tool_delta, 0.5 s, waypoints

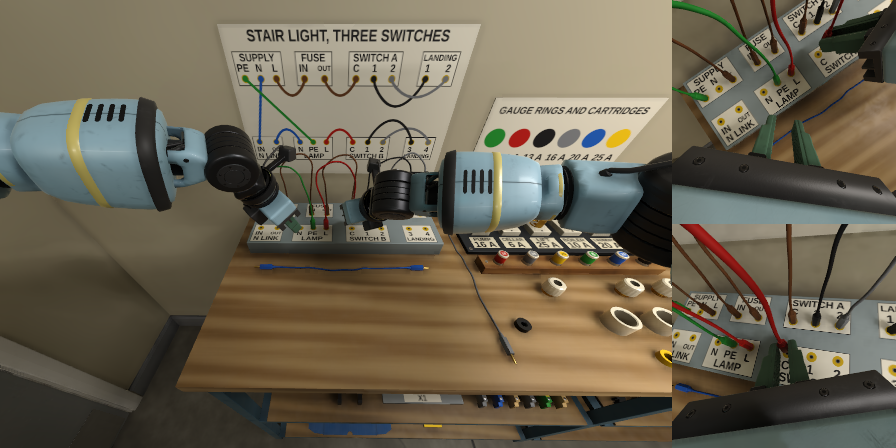R 47 377 451, -24 74 63, 94 1 34, 12. L -99 337 380, 24 90 36, 67 11 -73, 23. Base. Head 0 42. Camera 470, 0 67 74, 100 0 0

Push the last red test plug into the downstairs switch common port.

R500500502500500500488 L486493494493494517500 B500500500 E500500
